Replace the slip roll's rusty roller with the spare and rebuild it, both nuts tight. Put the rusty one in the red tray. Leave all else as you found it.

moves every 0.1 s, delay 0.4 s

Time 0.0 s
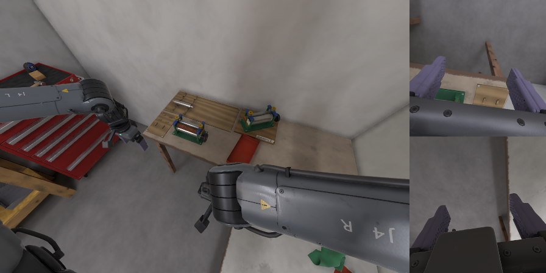C555 R514634275501600500592499461094e566518245 L422642336500600500408500539094e377542286 E524555

hold
B500500497
B500502490
B499503481
B499505471
B499506462
B499507454
B498509446
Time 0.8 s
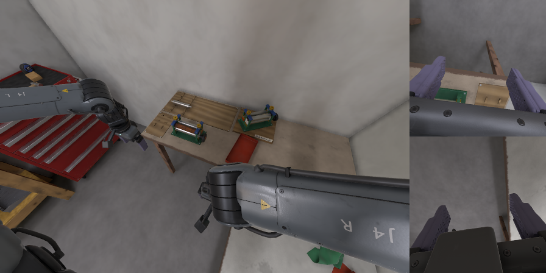C555 R514634275501600500592499460094e566518245 L423643337500600500408500539094e377542286 E524555

B498510439
B498511433
B498511429
B498512425
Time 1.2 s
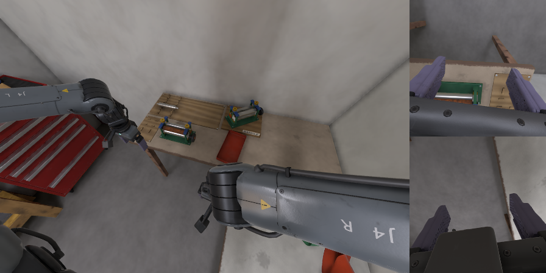C555 R513629273501600500591499459094e565512243 L423637336500600500409500541094e376537284 E524555

B498513422
B498513421
B498513421
B498512421
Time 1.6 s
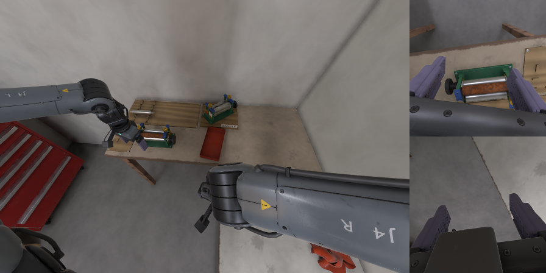C556 R511629269501600500590499456094e561513239 L423638335500600500410500544094e373538284 E524555

B498512423
B498512427
B498511432
B499510438
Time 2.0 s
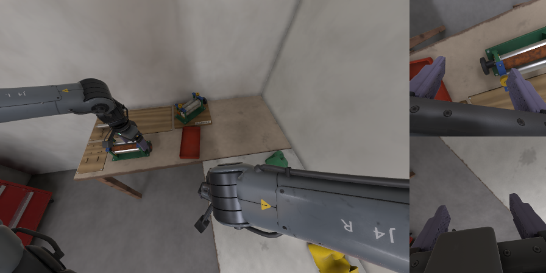C555 R511632266501600500591499458094e562516237 L421640330500600500409500542094e373540278 E524555

B499509444
B499508451
B498506459
B497503467
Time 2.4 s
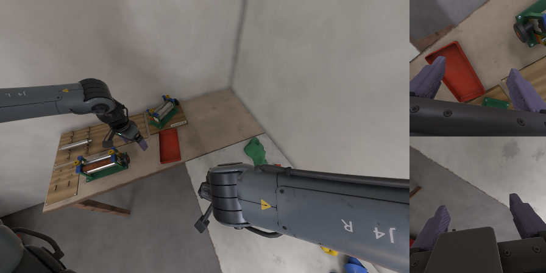C555 R512630273501600500590499456094e563513243 L424638339500600500410500543094e375538288 E524555

B498501477
B499501487
hold
hold
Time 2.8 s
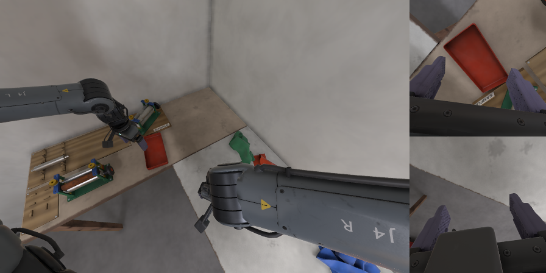C556 R510627271501600500591499459094e561511241 L419635334500600500409500540094e372535283 E524555

hold
hold
E504500
E521499
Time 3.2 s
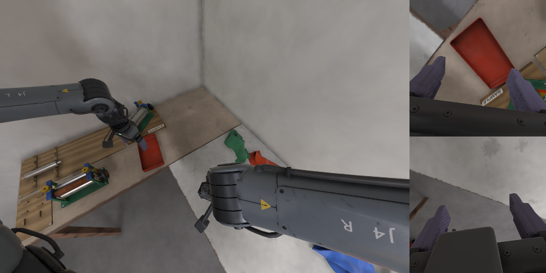C555 R512630272501600500591499459094e564513241 L421638335500600500408500540094e376538285 E524555

E550497
E584495
E613494
E631493
E637492
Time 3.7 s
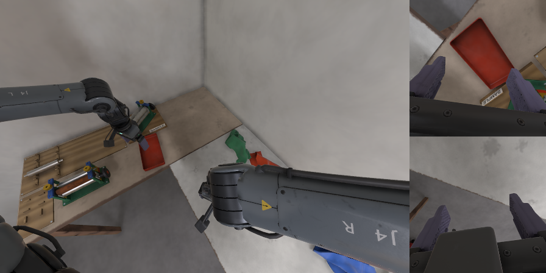C556 R509627271501600500591499459094e561511240 L418635334500600500408500540094e373535284 E525555

E629493
E607494
E575496
hold
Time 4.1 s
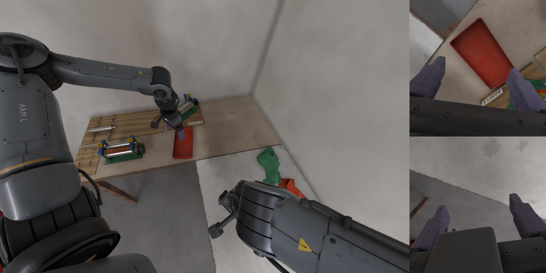C554 R524629264501600500570499428094e561513216 L463638356500600500430500571094e402537327 E550554

hold
hold
hold
hold
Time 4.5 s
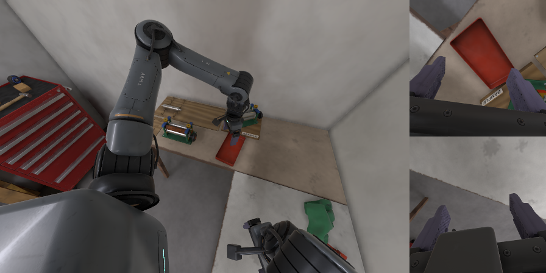C552 R534631243500600499523499403094e541515183 L528640354500600500476500597094e461539359 E578552

hold
hold
hold
L499500501500501500500
L498500503500503500500
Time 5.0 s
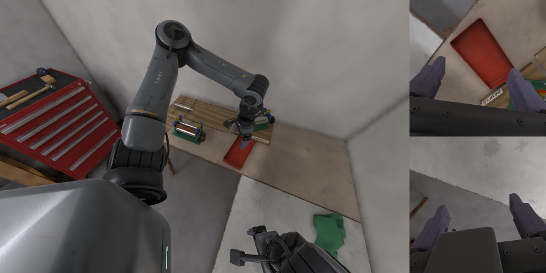C552 R541630241500600499514499401094e542513181 L546638351500600500486500599094e479538364 E582552

L497500506501506500500
L496499508501508501500e498495498
L494499510501510501500e497494498
L493499513501513501500e495494499
L492499515501515501500e494494499
L490498517501517501500e492494498
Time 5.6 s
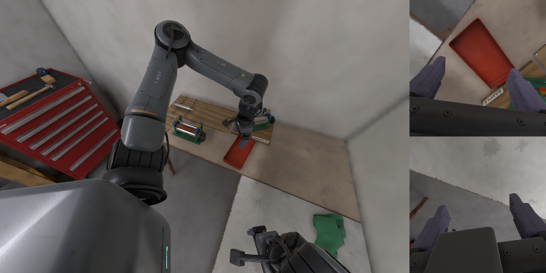C552 R541630241500600499514499401094e542513181 L545638353500600501490499600094e479538364 E582552

L488498519501519501500e490493498
L486498520501520501500e490493498
L485497522501521502500e489493498
L483497523501523502500e488493498
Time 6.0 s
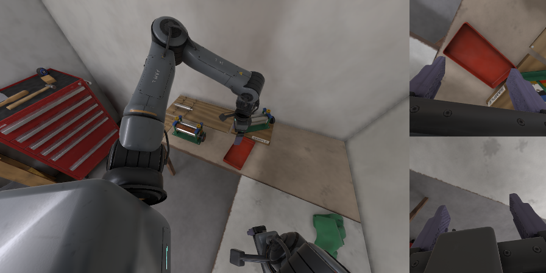C552 R541630241500600499514499401094e543514181 L542638358499600502510498600094e477536363 E582552

L481497524500524502500e487492497
L479497525500525502500e485493497
L477497525500525502500
L476497524500525502500
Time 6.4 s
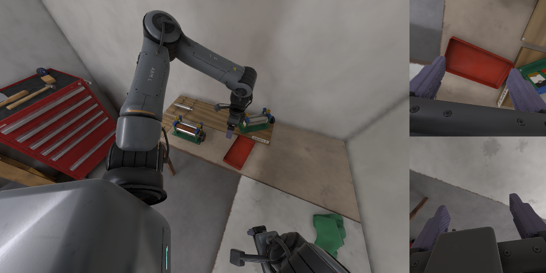C552 R541630241500600499514499401094e542514181 L536637367498600504539497592094e472533362 E582552

L475497523500526501500e482495497
L473498523499526501500e480497498
L472499522499525501500e482497497
L472499520499525501500e482497497
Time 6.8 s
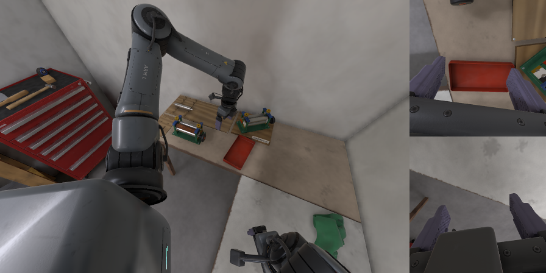C552 R541630241500600499514499401094e542513181 L527635378497600505570499571094e465530361 E582552

L471500518499524501500e482499497
L471501516499523501500e483499497
L472501514498522501500e483500497
L473501513498521500500e484500497
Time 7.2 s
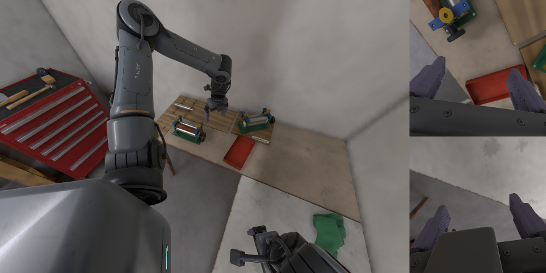C552 R541630241500600499514499401094e542513181 L516635388497600505592501539094e457528360 E582552

L475503511499520500500e484501497
L476504509499518500500e486501497
L478504507498516499500e487502497
L481503506499514499500e488502497
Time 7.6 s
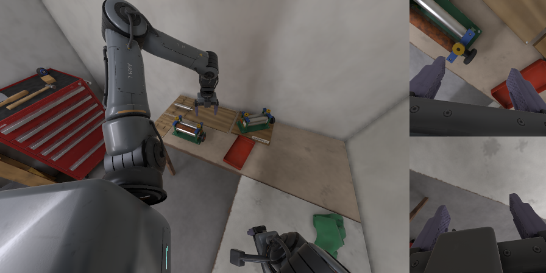C552 R541630241500600499514499401094e542513181 L503635395497600503600502505094e449527358 E582552

L483503505499512500500e490502498
L486503503499510500500e492502499
L489502502499508500500e493501499
L492502501500506499500e495500498
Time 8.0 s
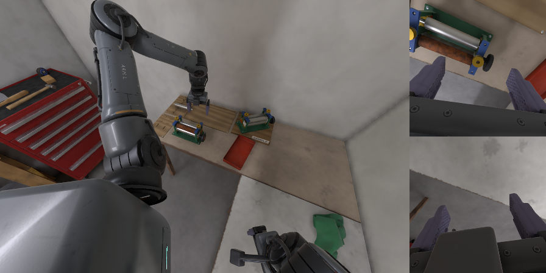C552 R541630241500600499514499401094e542514181 L492637399499600501597501477094e443528357 E582552

L495502501500504500500e497500499
hold
hold
L500500500
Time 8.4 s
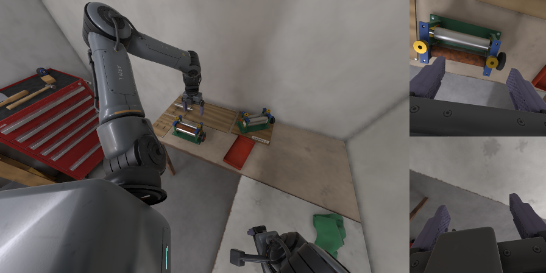C552 R541630241500600499514499401094e542513181 L486638401500600500592500461094e439529356 E582552

hold
L500500500500500500484
L503504497500501499500
L508511493500503499460
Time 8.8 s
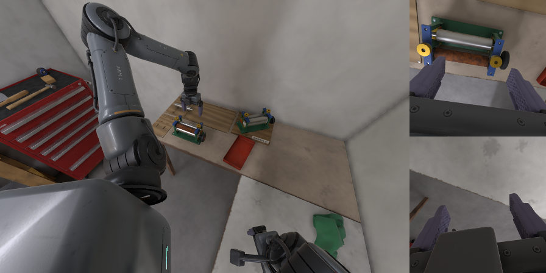C552 R541630241500600499514499401094e542514181 L485638401500600500591500458094e438529356 E582552

L513522487500506500460
L517531482500509500460
L517533483500509500469
L512530489500507500500
L506525495500505500500
